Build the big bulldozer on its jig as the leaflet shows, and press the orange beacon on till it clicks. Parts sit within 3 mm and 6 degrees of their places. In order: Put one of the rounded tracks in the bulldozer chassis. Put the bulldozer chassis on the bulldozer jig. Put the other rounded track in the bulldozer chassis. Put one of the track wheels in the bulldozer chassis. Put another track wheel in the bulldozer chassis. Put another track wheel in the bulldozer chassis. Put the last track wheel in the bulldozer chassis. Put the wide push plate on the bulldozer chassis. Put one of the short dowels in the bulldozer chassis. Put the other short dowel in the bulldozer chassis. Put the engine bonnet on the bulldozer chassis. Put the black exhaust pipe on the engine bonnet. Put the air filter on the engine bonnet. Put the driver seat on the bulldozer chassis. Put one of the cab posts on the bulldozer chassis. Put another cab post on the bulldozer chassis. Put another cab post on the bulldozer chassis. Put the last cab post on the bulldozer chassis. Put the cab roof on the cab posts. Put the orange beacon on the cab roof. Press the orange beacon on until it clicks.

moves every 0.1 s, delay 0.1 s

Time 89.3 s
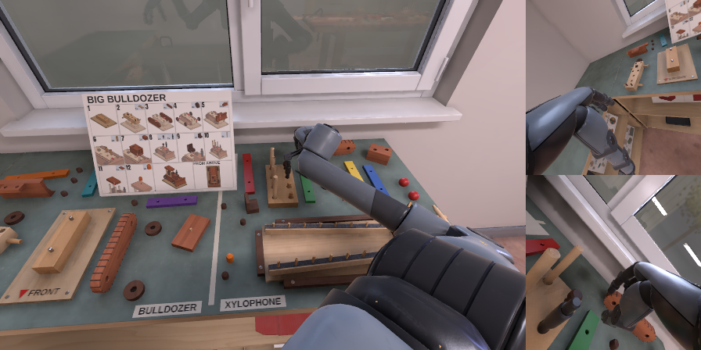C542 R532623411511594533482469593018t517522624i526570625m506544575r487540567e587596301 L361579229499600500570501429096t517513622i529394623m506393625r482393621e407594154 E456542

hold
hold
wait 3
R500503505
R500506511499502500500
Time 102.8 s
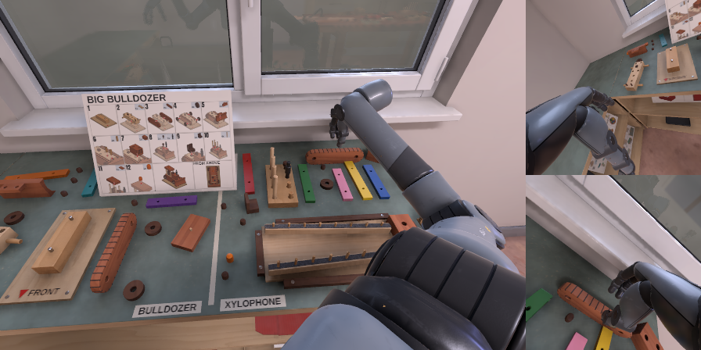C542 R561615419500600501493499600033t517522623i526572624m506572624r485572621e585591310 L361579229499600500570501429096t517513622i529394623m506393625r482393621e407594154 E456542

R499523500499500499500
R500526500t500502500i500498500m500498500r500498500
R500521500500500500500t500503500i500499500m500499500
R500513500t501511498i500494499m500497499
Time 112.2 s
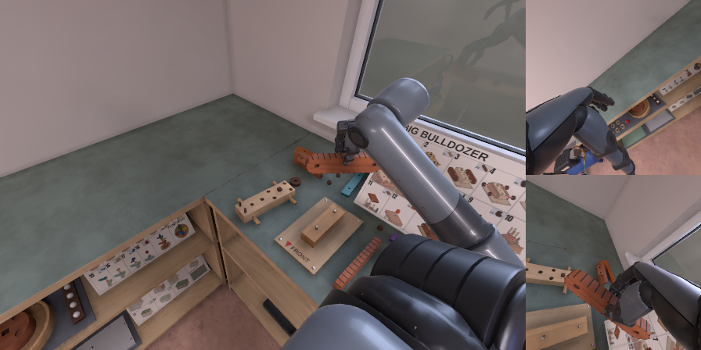C542 R551597372500600500493500600013t517532623i525562625m506562624r486561621e593597285 L361579228499600500570501429096t517513622i529394623m506393625r482393621e405594156 E456542

B549500500
B540500500
B530500500
B519500500
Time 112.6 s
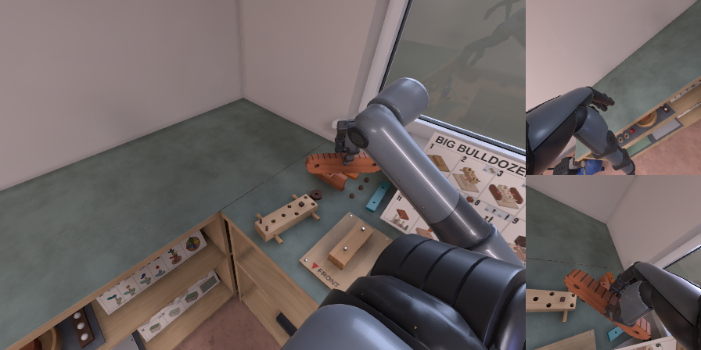C542 R552597371500600500493500600013t517532623i525562625m506562624r486561621e594597283 L361579228499600500570500429096t517513622i529394623m506393625r482393621e407594154 E456542

Rm500492497r500494498 B508500499
B501500496
B499500489
B499500480
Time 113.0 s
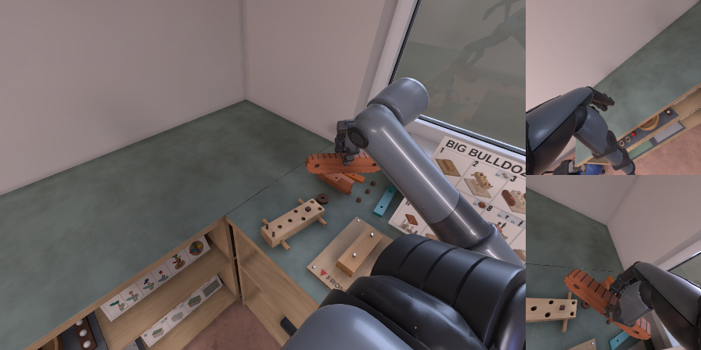C542 R551597372500600500493500600013t517532623i525562625m506562625r486561621e595597282 L361579229499600500570501429096t517513622i529394623m506393625r482393621e406594155 E456542

R500500501 L499501502 B500500471
B500500464
L500500501 B500500457
L501499500 B500500450
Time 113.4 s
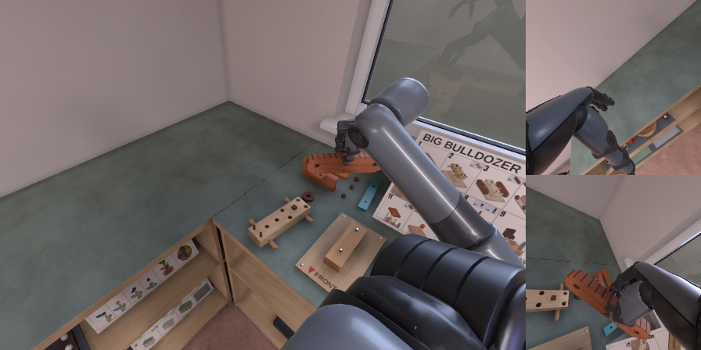C542 R552597372500600500493500600013t517532623i525562625m506562625r486561621e596597281 L361579229499600500570501429096t517513622i529394623m506393625r482393621e406594156 E456542

R502499499 B500500444
B500500439
L500500501 B500500434
B500500429
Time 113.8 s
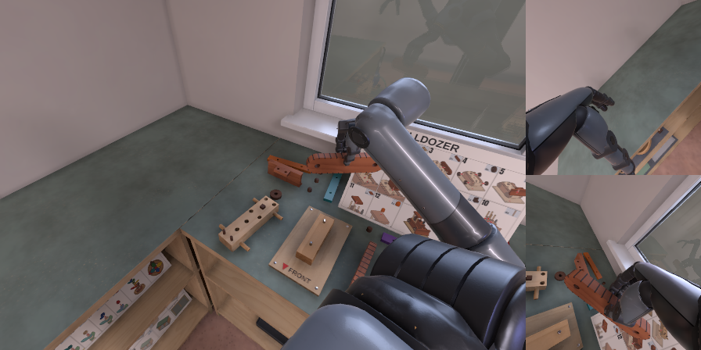C542 R552597372500600500493500600013t517532623i525562625m506562625r486561621e596597280 L361579229499600500570501429096t517513622i529394623m506393625r482393621e405594157 E456542

B500500425
B500500422
R501500499500501500500 B500500420
B500500418
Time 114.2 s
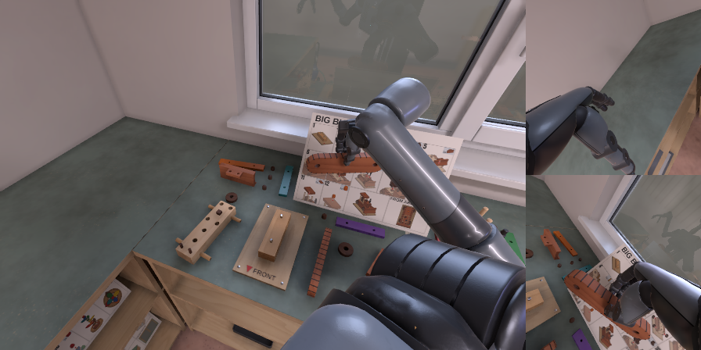C542 R552597372500600500494500600013t517532623i525562625m506562625r486561621e597597280 L361579229499600500570501429096t517513622i529394623m506393625r482393621e405594157 E456542

L500500500 B500500417
R500499500 B500500417
B500500418
B500500420
